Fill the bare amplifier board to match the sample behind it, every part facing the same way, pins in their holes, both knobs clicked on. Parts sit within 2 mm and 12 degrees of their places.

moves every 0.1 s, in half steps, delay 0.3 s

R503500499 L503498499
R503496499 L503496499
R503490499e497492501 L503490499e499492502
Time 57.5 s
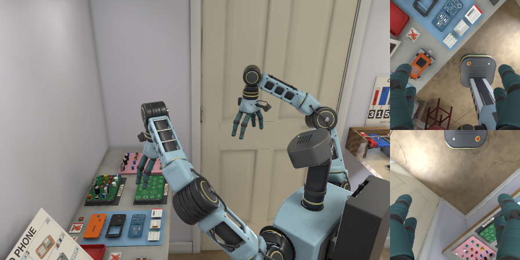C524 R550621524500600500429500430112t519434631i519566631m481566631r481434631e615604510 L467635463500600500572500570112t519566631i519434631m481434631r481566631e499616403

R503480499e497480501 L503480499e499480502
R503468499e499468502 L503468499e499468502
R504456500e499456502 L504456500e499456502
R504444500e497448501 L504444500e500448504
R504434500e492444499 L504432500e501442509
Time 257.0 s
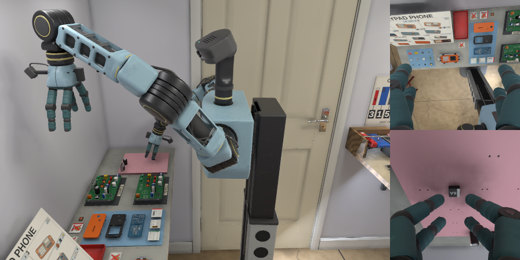C524 R436694606466594499503500400027t518478631i519522631m481522631r481479631e519606626 L419569429500600500504500600112t519566631i519434631m481434631r481566631e483551408

R502502501
R502504501t500506500m500495500r500505500
R501504498t500502500m500498500r500502500
Rt500504498i500495498m500494498r500506498
R501502498t500502500i500497500m500497500r500502500
Rt500504498i500495498m500494498r500506498
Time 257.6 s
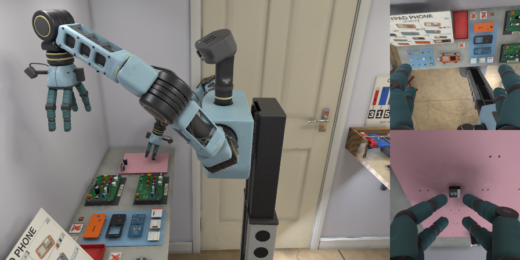C524 R436695607466594499503500400017t518484631i519517631m481517631r481483631e519606626 L419569429500600500504500600112t519566631i519434631m481434631r481566631e483551408

Rt500507498i500491497m500490497r500510497
Rt500499501i500501501m500501501r500499501
hold
Rt500501502i500500502m500500502r500500502
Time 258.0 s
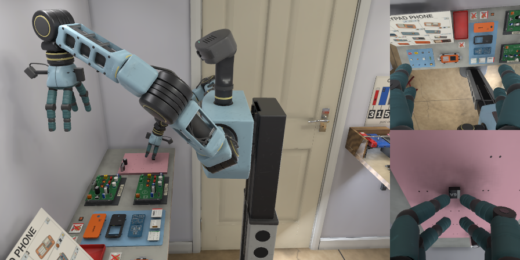C524 R436695607466594499503500400010t518487630i519513630m481512630r481488630e519606626 L419569429500600500504500600112t519566631i519434631m481434631r481566631e483551408

Rm500497501
R503500499500498500500t500505500i500496500r500505500
Rt500506500i500496500m500495500r500505500
Rt500505500i500496500m500495500r500505500
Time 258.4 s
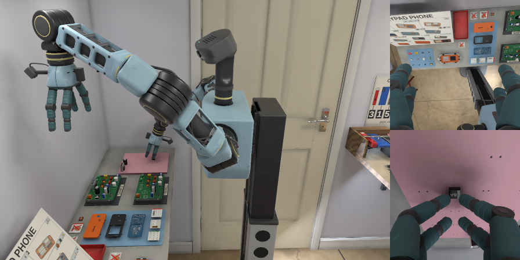C524 R436695607466594499503500400008t518488631i519512631m481512631r481488631e519606626 L419569429500600500504500600112t519566631i519434631m481434631r481566631e483551408

R502500501i500496500
Rt500501500i500496501
Rt500505498i500495498m500493497r500506497
Rt500509495i500489494m500487493r500512493
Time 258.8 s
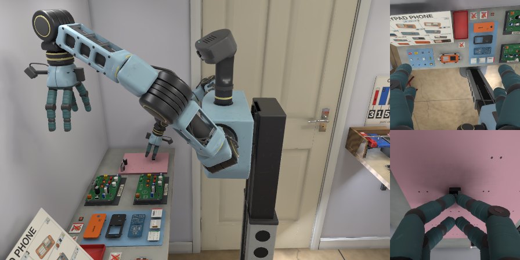C524 R436695607466594499504500400000t518493632i519508631m481507632r481493631e519606626 L419569429500600500504500600112t519566631i519434631m481434631r481566631e483551408

Rt500512494i500484491m500483491r500517491
hold
Rt500512494
Rr500515492
R503496499
R503488497
R502470496t500510495i500486493m500487493r500513493
R501452492t500507497i500491496m500492496r500508496
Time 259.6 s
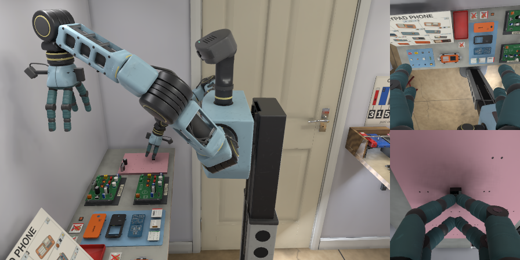C524 R436696607466594499504500400000t518494631i519509631m481505631r481495631e519606626 L419569429500600500504500600112t519566631i519434631m481434631r481566631e483551408

R503438471t500506497i500492496m500493496r500507497
R504432443m500493497
R506444401t500507497i500491496m500491496r500509496
R506460369t500508497i500489495m500489495r500510495
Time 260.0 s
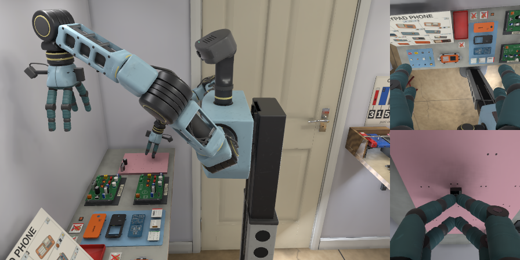C524 R436689605466594499504500400000t518494631i519509631m481506631r481494631e521605626 L419569429500600500504500600112t519566631i519434631m481434631r481566631e483551408

R505478344t500509496i500487494m500488494r500512494
R508488333t500508496i500489495m500490495r500510495e400506492
R507494328t500506497i500490496m500491496r500508496e378504481
R509496329i500491496m500492496e359502464
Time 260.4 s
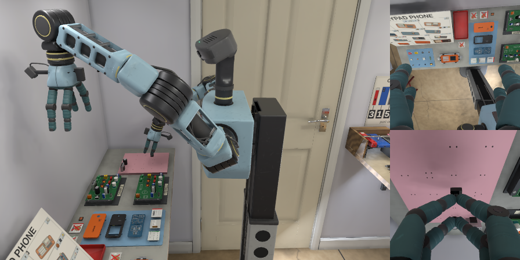C524 R436683589466594499504500400000t518494631i519509631m481506631r481494631e517605626 L419569429500600500504500600112t519566631i519434631m481434631r481566631e483551408

R509498329t500507497i500489496m500491496r500509496
R509498329t500508497i500488495m500489495r500511495
R510500327t500509496i500486494m500487494r500513494
R509504329t500510495i500484492m500486493r500514493
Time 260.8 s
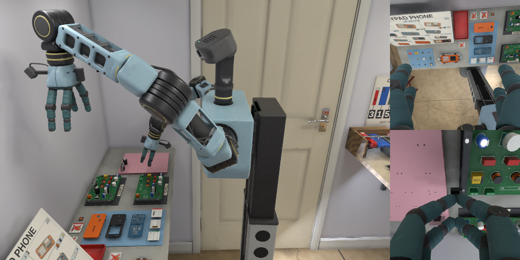C524 R437682562466594499504500400000t518495631i519509631m481506631r481494631e497606622 L419569429500600500504500600112t519566631i519434631m481434631r481566631e483550408

R511516336t500511494i500483491m500484492r500515492e365530380
R509526350
R508538385
R508542423
